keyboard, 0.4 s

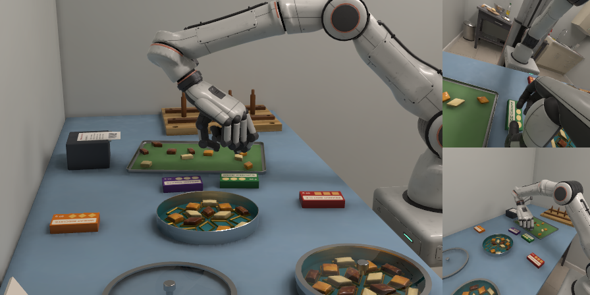R 14 452 1407, 2 99 11, 94 2 -34, 19, tips 24 38 155, 24 95 157, 9 62 106, -14 57 93, -30 56 84. Base. Camera 526, 0 30 96, 100 0 0

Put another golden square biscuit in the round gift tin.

> d20 w88 k2 e8 j1 x1
